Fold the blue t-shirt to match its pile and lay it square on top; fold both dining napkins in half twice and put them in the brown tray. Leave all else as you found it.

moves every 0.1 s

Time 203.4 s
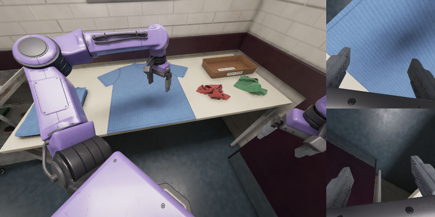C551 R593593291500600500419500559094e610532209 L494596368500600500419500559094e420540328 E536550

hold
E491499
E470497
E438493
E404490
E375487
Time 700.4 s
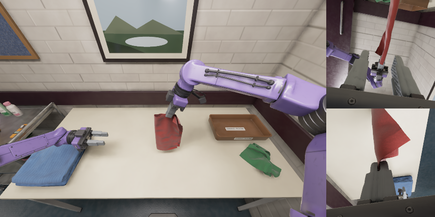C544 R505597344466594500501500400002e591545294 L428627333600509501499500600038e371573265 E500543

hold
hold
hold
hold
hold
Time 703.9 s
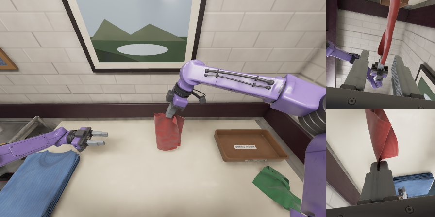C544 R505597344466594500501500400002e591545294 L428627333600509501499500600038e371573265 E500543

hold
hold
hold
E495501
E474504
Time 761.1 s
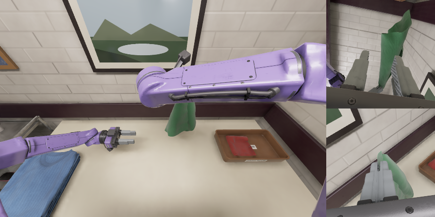C544 R520562351547543577585503447002e571518278 L463629336600503501499500600038e379573279 E500543

R501500503505493491500e505504504
hold
R500500501501499499500
R500500500
hold
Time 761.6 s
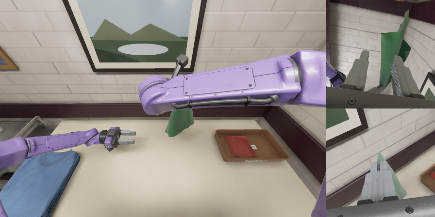C544 R521562352545537581587499451002e572519280 L464629336600503501499500600038e379573279 E500543

hold
hold
hold
hold
hold
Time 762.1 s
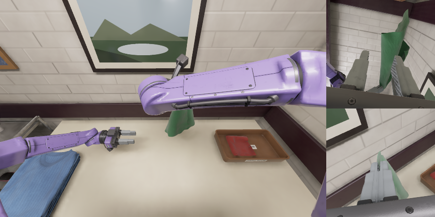C544 R521562352545537581587499451002e572519279 L463629336600503501499500600038e378573278 E500543

hold
hold
hold
hold
hold
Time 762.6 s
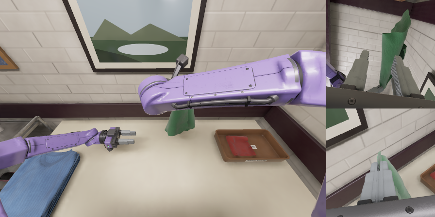C544 R521562352545537581587499451002e572519279 L463629336600503501499500600038e378573278 E500543

hold
hold
hold
hold
hold
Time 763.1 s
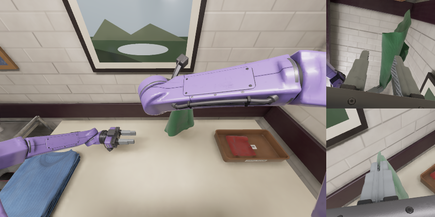C544 R521562352545537581587499451002e572519279 L463629336600503501499500600038e378573278 E500543

hold
hold
hold
hold
hold
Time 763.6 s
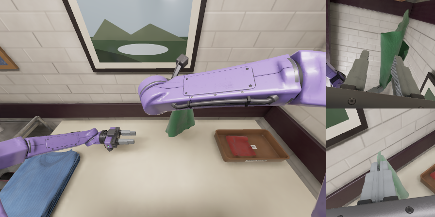C544 R521562352545537581587499451002e572519279 L463629336600503501499500600038e378573278 E500543

hold
hold
hold
hold
hold
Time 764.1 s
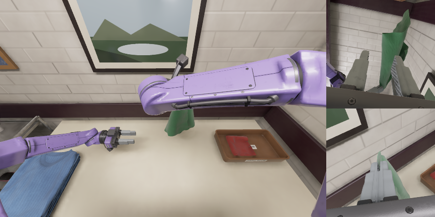C544 R521562352545537581587499451002e572519279 L463629336600503501499500600038e378573278 E500543

hold
hold
hold
hold
hold
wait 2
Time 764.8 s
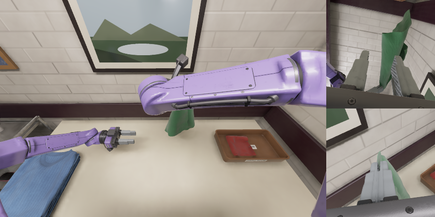C544 R521562352545537581587499451002e572519279 L463629336600503501499500600038e378573278 E500543

hold
hold
hold
hold
hold
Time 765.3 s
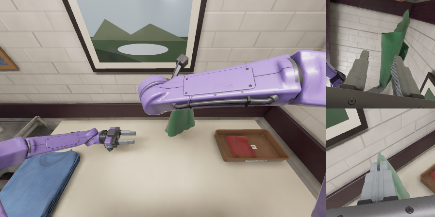C544 R521562352545537581587499451002e572519279 L463629336600503501499500600038e378573278 E500543

hold
hold
L515493514500500500506
L530485527
L542480537
L543480538
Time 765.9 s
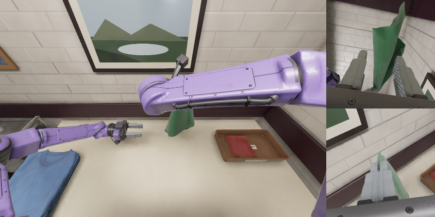C544 R521562352545537581587499451002e572519280 L472625344600503501499500600044e384572285 E500543

L543480538
L542479538
L542479538
L540480535
L528487524
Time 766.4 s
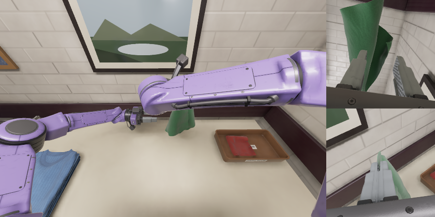C544 R521562352545537581587499451002e572519279 L493615362600503500500500600044e400572298 E500543

hold
L502498503
hold
hold
hold
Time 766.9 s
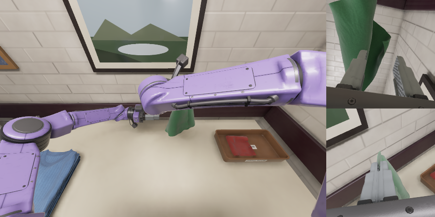C544 R521562352545537581587499451002e572519280 L494614364600503501499500600044e403572300 E500543

hold
L501500500
hold
hold
hold
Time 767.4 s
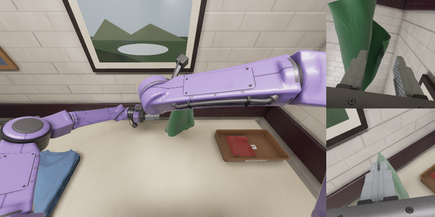C544 R521562352545537581587499451002e572519280 L494614364600503501499500600044e402572300 E500543

hold
hold
hold
hold
hold
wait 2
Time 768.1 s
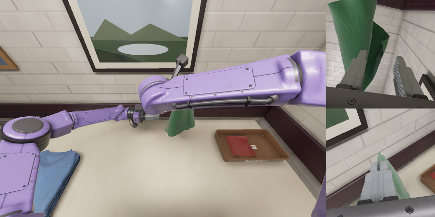C544 R521562352545537581587499451002e572519279 L494614364600503501499500600044e402572300 E500543

L512494501500498505500
L523488502500496511500e511470502
L533484503499495515500e517463503
L535487503499495516500e522463503
L537491504499495516500
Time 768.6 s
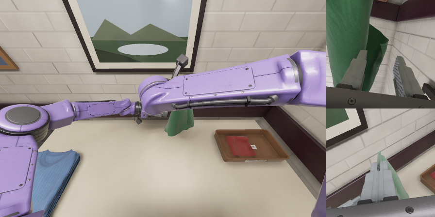C544 R521562352545537581587499451002e572519280 L506609365597521507493500600044e407561301 E500543

L537495504499495516500
L537500504499496512500
L537504504
L536510504500499502500
L533514504
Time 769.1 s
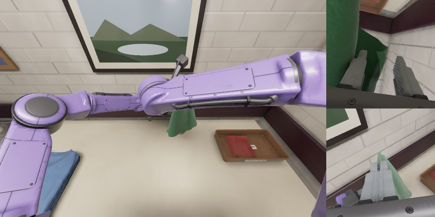C544 R521562352545537581587499451002e572519280 L522610367593534511489500599044e422554304 E500543

L522511503
hold
hold
L499500499
hold
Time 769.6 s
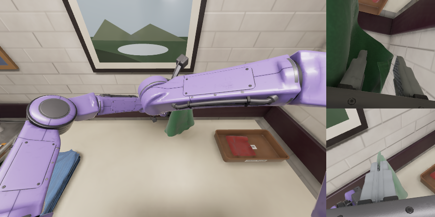C544 R521562352545537581587499451002e572519280 L527613368593534511488500599044e426557306 E500543

hold
hold
hold
hold
hold
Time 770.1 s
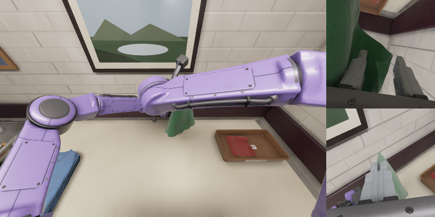C544 R521562352545537581587499451002e572519280 L527613368593534511488500599044e426557305 E500543

L500500500500500500460
L500500500500500500460
L500500500500500500460
hold
hold
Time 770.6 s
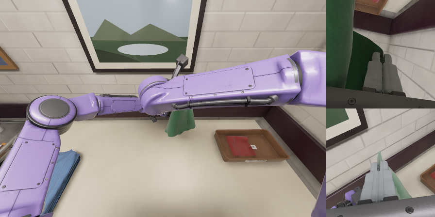C544 R521562352545537581587499451002e572519280 L527613368593534511488500599005e426557305 E500543

hold
hold
hold
hold
hold
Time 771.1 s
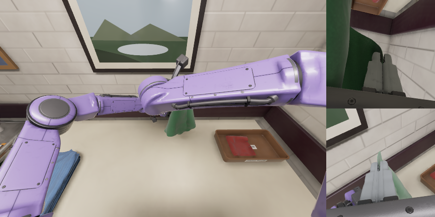C544 R521562352545537581587499451002e572519280 L527613368593534511488500599005e426557305 E500543

hold
hold
hold
hold
hold
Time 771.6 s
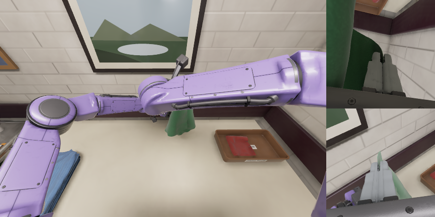C544 R521562352545537581587499451002e572519280 L527613368593534511488500599005e426557305 E500543

hold
hold
hold
hold
hold
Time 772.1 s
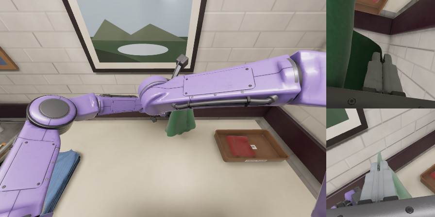C544 R521562352545537581587499451002e572519280 L527613368593534511488500599005e426557305 E500543

hold
hold
hold
hold
hold
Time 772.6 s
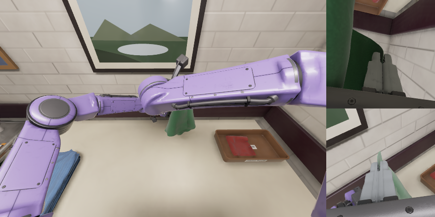C544 R521562352545537581587499451002e572519280 L527613368593534511488500599005e426557305 E500543

hold
hold
hold
hold
hold
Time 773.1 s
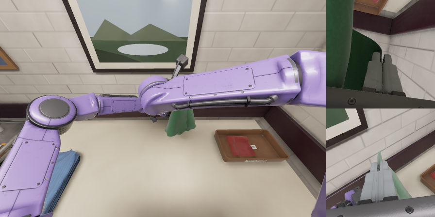C544 R521562352545537581587499451002e572519280 L527613368593534511488500599005e426557305 E500543

hold
hold
hold
hold
hold
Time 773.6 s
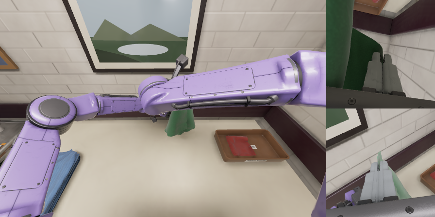C544 R521562352545537581587499451002e572519280 L527613368593534511488500599005e426557305 E500543

hold
hold
hold
hold
hold
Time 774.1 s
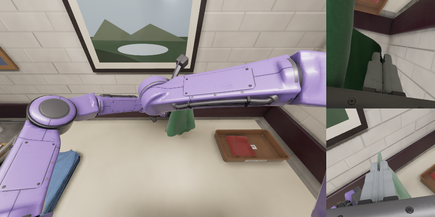C544 R521562352545537581587499451002e572519280 L527613368593534511488500599005e426557305 E500543

hold
hold
hold
R502501500496495501500 L487497499500500505500
R504502499491489502500 L473494497500501510500
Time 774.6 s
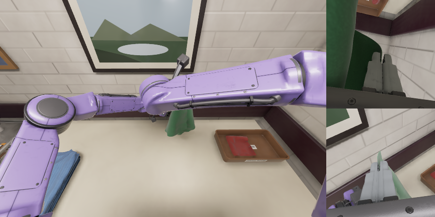C544 R521563352542540581589499454002e573520279 L525613367592537511488500599005e426556305 E500543

R506504497488485502500 L464492496499501513500
R506505496488484503500 L465493493499501514500e497464484
R505507495488484503500 L465493493499501514500
R503508495488484503500 L465492492499501514500
R502508495488484502500 L466492492499501514500
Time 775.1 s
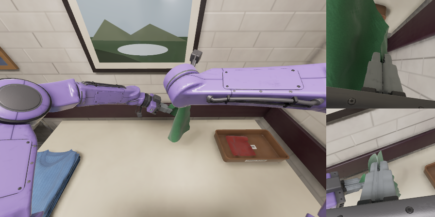C544 R523566350520557580598496479002e590528281 L508609365583556509490499599005e423541298 E500543

R501509495488484502500e529523502 L466492491499501515500
R501510494488485503500 L468492489498502515500
R501512492488485503500 L469492488498501516500
R500514491488485503500 L469491486498501516500
R500515490488484503500 L469490485499501517500
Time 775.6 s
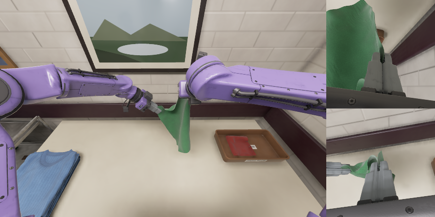C544 R523570347500571571600498502002e602537281 L495606360569572507491498600005e424528289 E500543

R500517489488484503500 L469491482499502517500
R500518488488484502500 L471491481499502517500e515476475
R500519487488484502500 L472492480499501516500e516478475
R500520486488484503500 L473493479498501516500
R500521485488485503500 L474495477498501517500
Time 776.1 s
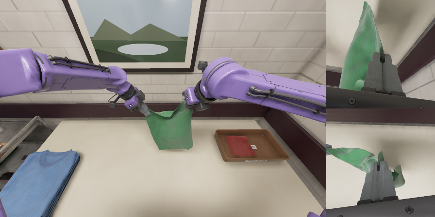C544 R523579341479583551595506529002e610546280 L480601351546588505493498600005e430517277 E500543

R500521485488485503500 L476497476498502517500
R500522484488485503500 L477499474499502518500
R499523482488484503500 L478501473499502519500
R498525480488484502500e508519501 L479502471498501520500
R496526479488484502500 L480503468498501520500
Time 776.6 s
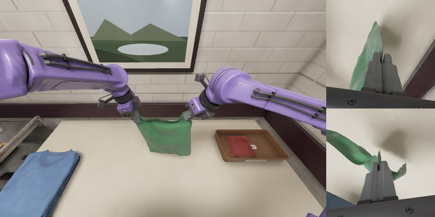C544 R523590333466590528585517550002e615554279 L470601338519598502496498600005e439510266 E500543

R495527478488484502500 L481504465498501520500
R494528476488485503500 L482506463498502520500e512492475
R494529474488485503500 L483508461498501520500e483494486
R494529475488486502500 L485508463498501518500e465496495
R495520483492490501500 L489505476499501512500e472499499
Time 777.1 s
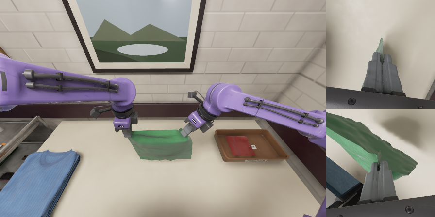C544 R520602323459591504572530563002e616562281 L463604323491600500498500600005e439507256 E500543

Le487501501
hold
R501500500
hold
hold
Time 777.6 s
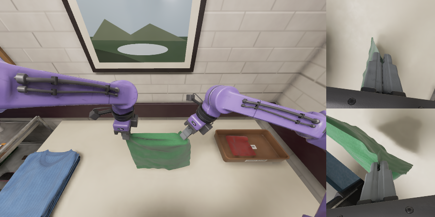C544 R520605321458591499569532565002e616563281 L461604320486599500499500600005e436507256 E500543

hold
hold
hold
hold
hold
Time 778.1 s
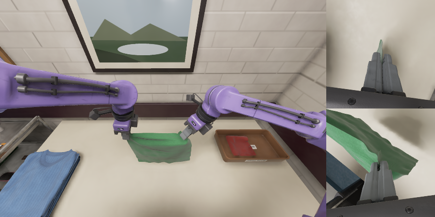C544 R520605321458591499569532565002e616563281 L462605320486599500499500600005e436507256 E500543

hold
hold
hold
hold
hold
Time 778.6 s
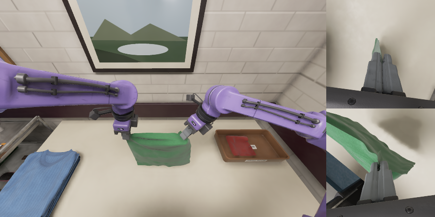C544 R520605321458591500569532565002e616563281 L462605320486599500499500600005e436507256 E500543

hold
hold
hold
hold
hold
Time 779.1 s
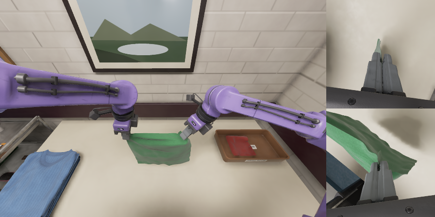C544 R520605321458591500569532565002e616563281 L462605320486599500499500600005e436507256 E500543

hold
hold
hold
hold
hold
